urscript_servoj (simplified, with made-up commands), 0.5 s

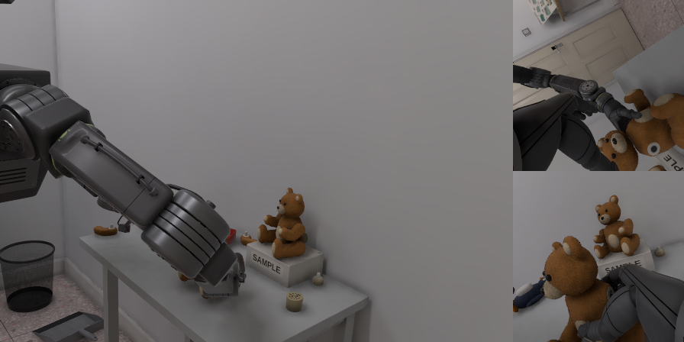R joints 21 70 -66 101 52 17 79, 457 -234 70, 19 89 -41, 98 -21 1, 55, tips 13 7 104, 17 74 105, 3 74 105, -11 77 102, -23 70 92. L joints 60 19 -101 106 -19 -15 -2, 403 -180 142, 73 -61 -29, 65 76 2, 81, tips 12 13 102, 17 -89 104, 3 -93 104, -11 -93 101, -24 -91 83. Torso joints 751. Base. Camera -274 -940 562, 75 61 -25, 65 -76 6
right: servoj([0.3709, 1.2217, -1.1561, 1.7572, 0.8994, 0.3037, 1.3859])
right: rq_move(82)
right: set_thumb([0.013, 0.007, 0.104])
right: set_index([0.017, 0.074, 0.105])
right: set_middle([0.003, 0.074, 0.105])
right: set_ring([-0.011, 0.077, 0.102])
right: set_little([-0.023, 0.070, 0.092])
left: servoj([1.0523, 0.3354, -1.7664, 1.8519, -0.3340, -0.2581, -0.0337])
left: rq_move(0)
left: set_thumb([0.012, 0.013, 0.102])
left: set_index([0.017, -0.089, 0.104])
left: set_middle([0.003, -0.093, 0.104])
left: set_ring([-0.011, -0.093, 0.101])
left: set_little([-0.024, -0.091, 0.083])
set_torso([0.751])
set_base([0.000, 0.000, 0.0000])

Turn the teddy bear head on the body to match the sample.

right: servoj([0.3796, 1.1941, -1.1838, 1.7088, 0.8684, 0.3355, 1.4088])
right: rq_move(129)
right: set_thumb([0.013, 0.052, 0.089])
right: set_index([0.018, 0.048, 0.102])
right: set_middle([0.004, 0.060, 0.103])
right: set_ring([-0.010, 0.069, 0.102])
right: set_little([-0.023, 0.068, 0.093])
left: servoj([1.0486, 0.2277, -1.7412, 1.6431, -0.3318, -0.1503, -0.0262])
left: set_index([0.017, -0.092, 0.103])
left: set_ring([-0.011, -0.093, 0.100])
left: set_little([-0.023, -0.091, 0.083])
set_base([0.000, 0.000, 0.0001])
